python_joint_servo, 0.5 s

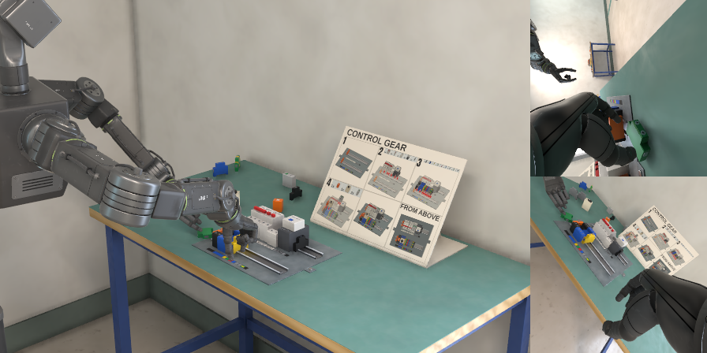R joints 62 89 -83 121 69 -35 15, 431 -329 150, 0 1 -100, 90 43 0, 21, tips 12 16 104, 12 62 105, 5 37 62, -9 34 56, -18 33 50. L joints 80 35 -130 81 30 23 -16, 541 88 33, 64 -34 -69, 43 90 -5, 27, tips 13 -12 104, 13 -67 105, 6 -37 63, -8 -34 55, -18 -32 50. Torso joints 830. Base. Camera -392 -1804 973, 49 80 -35, 85 -52 -1
right.servo_j([1.077, 1.547, -1.454, 2.119, 1.200, -0.618, 0.258])
right.gripper.move(0.021)
right.move_thumb(0.012, 0.016, 0.104)
right.move_index(0.012, 0.062, 0.105)
right.move_middle(0.005, 0.037, 0.062)
right.move_ring(-0.009, 0.034, 0.056)
right.move_little(-0.018, 0.033, 0.050)
left.servo_j([1.392, 0.615, -2.266, 1.421, 0.528, 0.394, -0.271])
left.gripper.move(0.027)
left.move_thumb(0.013, -0.012, 0.104)
left.move_index(0.013, -0.067, 0.105)
left.move_middle(0.006, -0.037, 0.063)
left.move_ring(-0.008, -0.034, 0.055)
left.move_little(-0.018, -0.032, 0.050)
torso.move(0.830)
base.move(0.000, 0.000, 0.000)

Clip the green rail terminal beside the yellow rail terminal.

right.servo_j([1.077, 1.546, -1.454, 2.118, 1.201, -0.618, 0.257])
right.move_middle(0.005, 0.037, 0.063)
right.move_ring(-0.009, 0.033, 0.056)
right.move_little(-0.017, 0.033, 0.050)
left.servo_j([1.360, 0.609, -2.252, 1.394, 0.526, 0.403, -0.286])
left.move_middle(0.005, -0.036, 0.062)
left.move_little(-0.018, -0.033, 0.050)
